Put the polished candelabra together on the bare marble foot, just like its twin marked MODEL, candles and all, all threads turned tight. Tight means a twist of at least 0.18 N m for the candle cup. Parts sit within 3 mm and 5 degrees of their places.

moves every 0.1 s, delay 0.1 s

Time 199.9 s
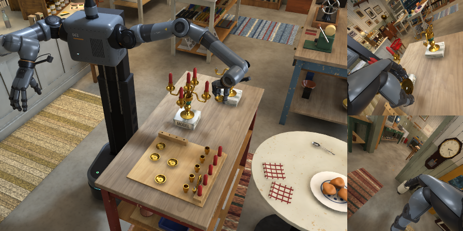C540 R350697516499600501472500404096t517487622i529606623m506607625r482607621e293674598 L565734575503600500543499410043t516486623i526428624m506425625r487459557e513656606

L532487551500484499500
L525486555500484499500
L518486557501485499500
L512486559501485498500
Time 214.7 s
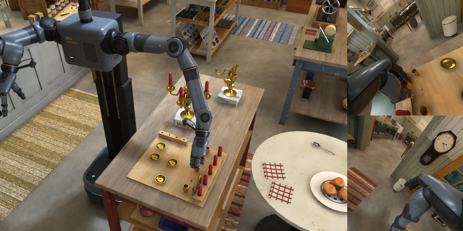C540 R334697509499600501464501407096t517487622i529606623m506607625r482607621e285674595 L529767494502600499518501598018t517471623i525436625m506436625r487460559e506666582

L537469535500495500500
L541476537501495500500m500508497r500499499
L543481539501495500500
L544485540501494500500
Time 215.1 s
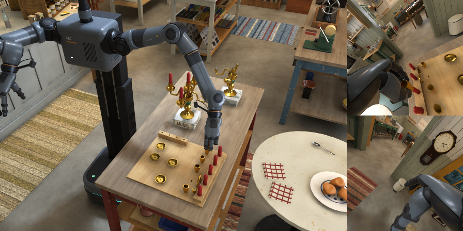C540 R334697509499600501464500407096t517487622i529606623m506607625r482607621e285674595 L545752508502600499511500599018t517471623i525437624m506437624r487459557e503652586

L543487540501494499500
L543487541501495499500
L541487542500495500500
L539487544500495500500
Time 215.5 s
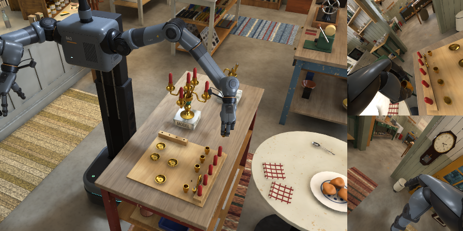C540 R334697509499600501464500407096t517487622i529606623m506607625r482607621e284674595 L564746525503600500503499600018t517471623i525437624m506437624r487458557e503650587

L535487547501494499500
L530486550501494499500
L524486553501495499500
L519486556501495499500
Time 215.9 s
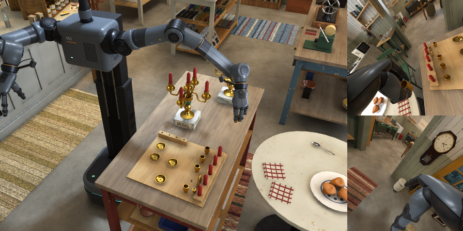C540 R334697509499600501464500407096t517487622i529606623m506607625r482607621e284674595 L580740545503600501495499600018t517471623i525437624m506437624r487458557e504652588

L513486558501494500500
L507486558500494500500
L501486559500495499500
L497487560501495500500
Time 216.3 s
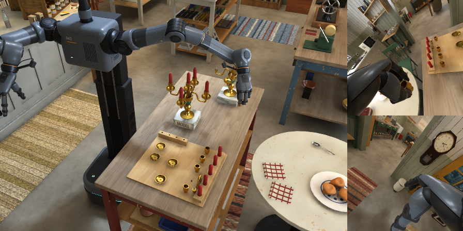C540 R334697509499600501464500407096t517487622i529606623m506607625r482607621e285674595 L587734570504600501487499599018t517471623i525437624m506436624r487458557e504652590

L495487559501494500500
L494487559501494500500
L493488559501495500500
L493490559501495500500
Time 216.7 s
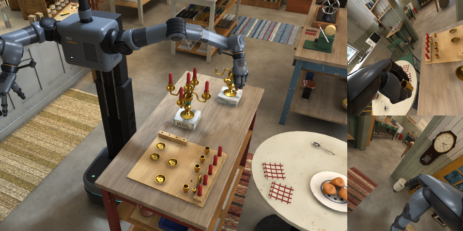C540 R334697509499600501464500407096t517487622i529606623m506607625r482607621e285674595 L586728596504600502479498598018t517471623i525437624m506436624r487458557e505651591

L494494558501495500500
L494499555501496500500
L495506548501497500500
L495512540e510521519
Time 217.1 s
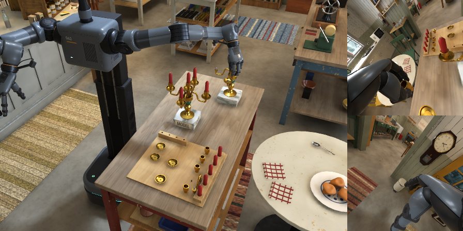C540 R334697509499600501464500407096t517487622i529606623m506607625r482607621e285674595 L583725621504600504472498596018t517471623i525437624m506436624r487458557e509659595

L497518528500499500500e506514517
L498520518
L499518508
L499514502
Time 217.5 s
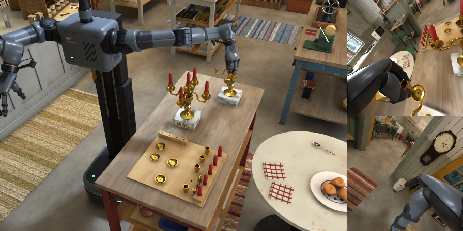C540 R334697509499600501464500407096t517487622i529606623m506607625r482607621e284674595 L582733635504600504470498595018t517471623i525437624m506436624r487458557e512666602

L499508500501499500500
hold
hold
hold
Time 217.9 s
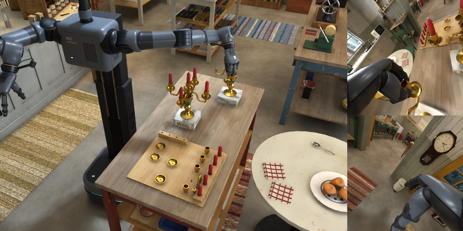C540 R334697509499600501464500407096t517487622i529606623m506607625r482607621e285674595 L582737635504600504470497595018t517471623i525437624m506436624r487458557e512668602

hold
L499502499499500499500
L499505499498501498500
L499507499
L499508500
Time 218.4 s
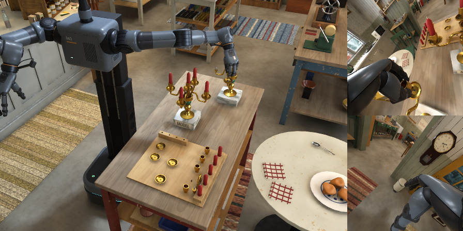C540 R334697509499600501464500407096t517487622i529606623m506607625r482607621e285674595 L582738635505600503470499595018t517471623i525437624m506436624r487458557e512668602

L500509501
L500508500
L500506500
L500503500
